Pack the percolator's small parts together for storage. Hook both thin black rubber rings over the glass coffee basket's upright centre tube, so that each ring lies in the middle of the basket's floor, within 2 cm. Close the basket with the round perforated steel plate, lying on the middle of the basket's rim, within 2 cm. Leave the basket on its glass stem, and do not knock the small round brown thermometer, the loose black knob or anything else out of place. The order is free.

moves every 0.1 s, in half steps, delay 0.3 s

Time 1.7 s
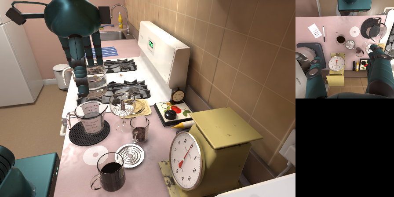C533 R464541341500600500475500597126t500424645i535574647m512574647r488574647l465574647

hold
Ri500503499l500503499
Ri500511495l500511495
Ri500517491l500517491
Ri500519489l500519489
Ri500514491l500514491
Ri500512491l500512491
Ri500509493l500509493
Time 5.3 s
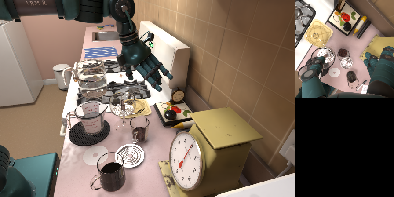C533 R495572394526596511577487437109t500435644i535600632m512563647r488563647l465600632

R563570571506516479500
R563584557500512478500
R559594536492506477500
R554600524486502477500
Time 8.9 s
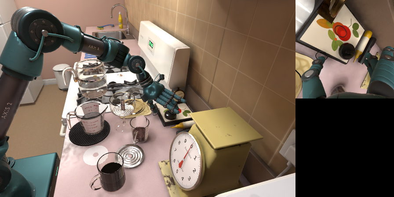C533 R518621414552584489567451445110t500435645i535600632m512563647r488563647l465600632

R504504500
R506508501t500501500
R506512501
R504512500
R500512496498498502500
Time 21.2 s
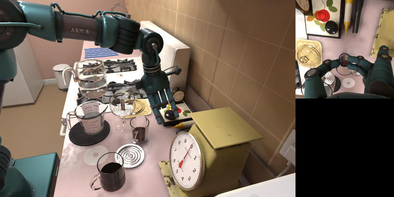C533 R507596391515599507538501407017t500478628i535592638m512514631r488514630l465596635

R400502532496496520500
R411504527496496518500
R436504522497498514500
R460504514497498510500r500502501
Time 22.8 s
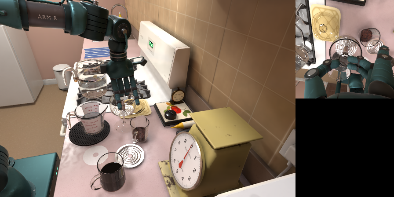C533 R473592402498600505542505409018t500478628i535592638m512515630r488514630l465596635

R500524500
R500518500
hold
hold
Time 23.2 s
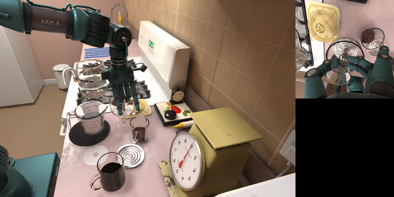C533 R473598402498600505542505409018t500478628i535592638m512515630r488514630l465596635

hold
Rt500498500i500503497m500503500r500505502l500502499
Rt500496500i500506495m500509500r500512502l500504497
Ri500508493m500510499r500513501l500505496
Rm500509499r500512501
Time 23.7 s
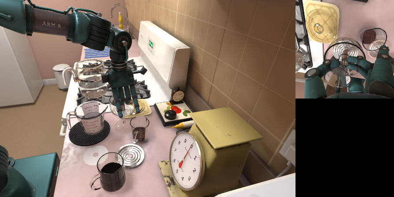C533 R473600402498600505542505409017t500478628i535592638m512514630r488514630l465596635

Rr500510501l500504497
Rt500498501i500506495m500503499r500507501
Rt500498501i500506495
Ri500506495m500500499r500503501
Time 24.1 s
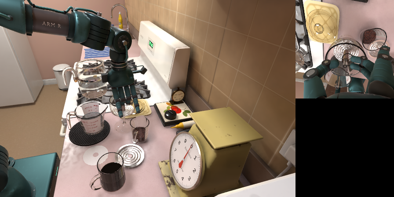C533 R473600402498600505542505409029t500476628i535595636m512524630r488523631l465600632

Rt500500501i500505495m500501499r500503500
Rt500503499i500502498m500498499r500498499l500498501
Rt500506498i500498501m500495499r500495499l500495504
Rt500510496i500496503m500492498r500492498l500494505
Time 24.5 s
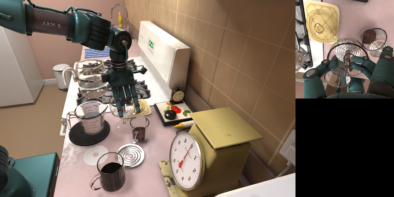C533 R473600402498600505542505409033t500475628i535599633m512526630r488526630l465602630

R498498502t500510496i500495504m500492497r500492497l500494505
R497494506t500507497i500496503m500495498r500495498l500494505
R495492510t500493503i500510492m500503502r500504503l500506495
R497494512i500510492m500505504
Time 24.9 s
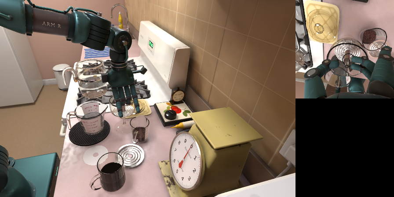C533 R473600402498600505542505409026t500478627i535595635m512523629r488522629l465598633

R497496510i500510492m500506504r500507504
Ri500504497r500505503
Ri500503497m500503501r500502501
Rt500499500m500501500r500499499
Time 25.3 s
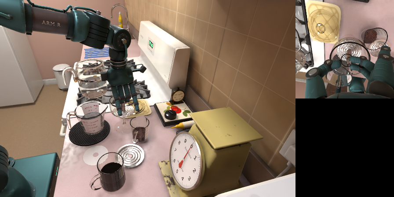C533 R472599403498600505542505409023t500480627i535597634m512522630r488521630l465599632

hold
Ri500501499m500499499
Rm500506499r500495502
Rm500511503
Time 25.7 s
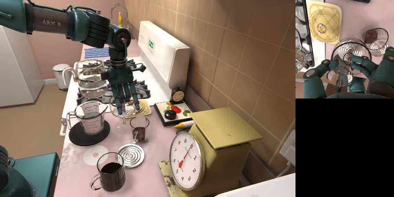C533 R472599404498600505542505409032t500475628i535602630m512525632r488525632l465602629

Rm500504503r500495502
Rm500497503r500494502
Rm500495503r500496502
Rm500495503r500498503
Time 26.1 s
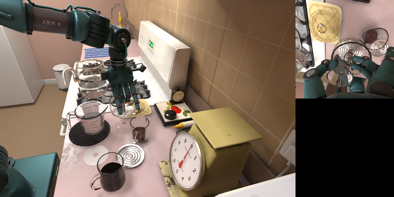C533 R472599404498600505542505409032t500475628i535603629m512529632r488521632l465602629

Rm500495502r500501503
Rm500496502r500503503
Rm500499502r500503503
Rm500504503r500504503
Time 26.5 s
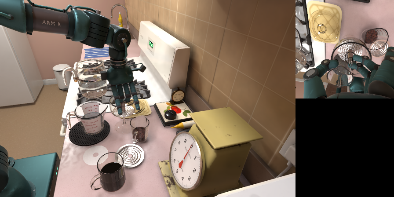C533 R472599404498600505542505409029t500475628i535603629m512528636r488516635l465602629

Rm500510502r500505503
Rm500513502r500506503
Rm500513502r500507504
Rm500512501r500508504
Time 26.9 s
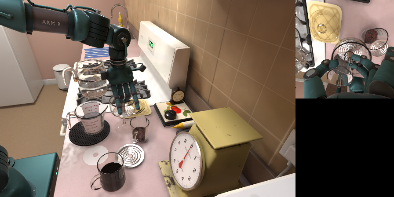C533 R472598404498600505542505409028t500475628i535603629m512526639r488517636l465602629

Rm500509500
Rm500502499r500505503
Rm500494498r500502503
hold
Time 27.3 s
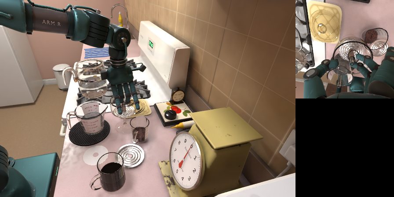C533 R472598404498600505542505409035t500475628i535603629m512537641r488520639l465602629

R498496500r500502503
R498494500m500498499r500503502
R496492498m500497499r500503502
R496492498r500503502
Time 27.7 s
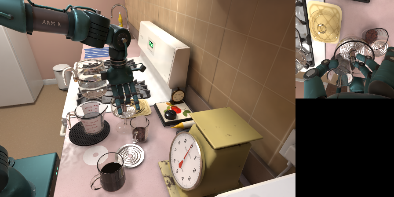C533 R472599404498600505542505409038t500475628i535603629m512537640r488526643l465602629

Rr500503502
R500498500r500504502
Rr500506502
Rr500507502
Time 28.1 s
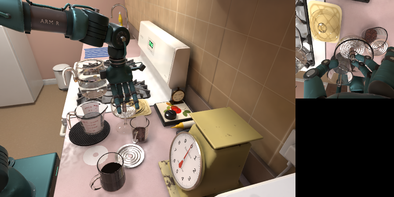C533 R471597404498600505542505409038t500475628i535603629m512535639r488527645l465602629

hold
Ri500490508r500503500l500491507
Ri500488510r500500499l500487510
Ri500487509r500498498l500487509
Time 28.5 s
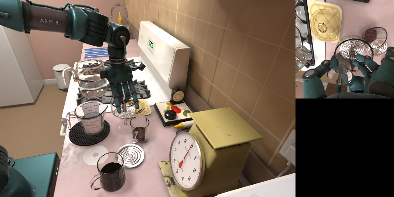C533 R471597403498600505542505409039t500475629i535603629m512535639r488529646l465602629

Ri500488508r500498499l500487508
Ri500493504r500499500l500487508
Ri500492504l500487507
hold
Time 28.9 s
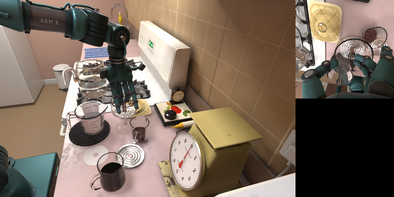C533 R471597403498600505542505409039t500475629i535593637m512533639r488532646l465592637

Ri500496502l500495502
hold
hold
Rm500513501r500514501
